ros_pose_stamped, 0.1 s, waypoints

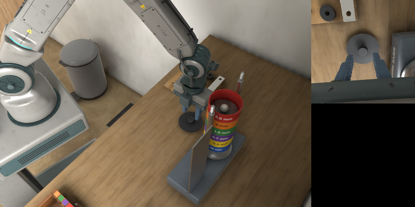R 445 -308 64, 0 0 -100, 22 -98 0, 38. Base. Camera 58 -698 822, 33 51 -79, 80 -60 -5
pose: {position: {x: 0.4452, y: -0.3082, z: 0.0637}, orientation: {x: 0.994, y: 0.110, z: -0.001, w: 0.002}}
gripper: {position: 0.0383}
base: {forward: 0.0000, left: 0.0000, turn_left: 0.000}

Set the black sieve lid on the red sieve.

pose: {position: {x: 0.4451, y: -0.3081, z: 0.0593}, orientation: {x: 0.994, y: 0.111, z: 0.001, w: 0.004}}
base: {forward: -0.0002, left: 0.0000, turn_left: 0.000}
